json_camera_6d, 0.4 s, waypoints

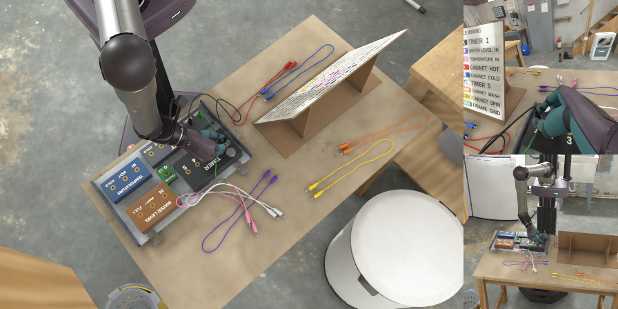R -23 -40 1190, 56 -14 81, 65 69 -32, 1, tips 16 35 124, 16 57 126, 7 45 63, -10 43 56, -22 42 51. Base. Camera 1149, -5 -38 -92
{"arm": {"position": [-0.023, -0.040, 1.190], "rotation": [0.516, -0.708, -0.481, 0.647, 0.691, -0.323], "gripper": 0.001, "thumb": [0.016, 0.035, 0.124], "index": [0.016, 0.057, 0.126], "middle": [0.007, 0.045, 0.063], "ring": [-0.010, 0.043, 0.056], "little": [-0.022, 0.042, 0.051]}, "base": [0.000, 0.000, 0.000]}

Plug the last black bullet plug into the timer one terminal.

{"arm": {"position": [-0.023, -0.039, 1.194], "rotation": [0.518, -0.708, -0.480, 0.647, 0.691, -0.322], "gripper": 0.001, "thumb": [0.016, 0.044, 0.121], "index": [0.017, 0.048, 0.123], "middle": [0.007, 0.045, 0.062], "ring": [-0.010, 0.043, 0.056], "little": [-0.021, 0.042, 0.051]}, "base": [0.000, 0.000, 0.000]}
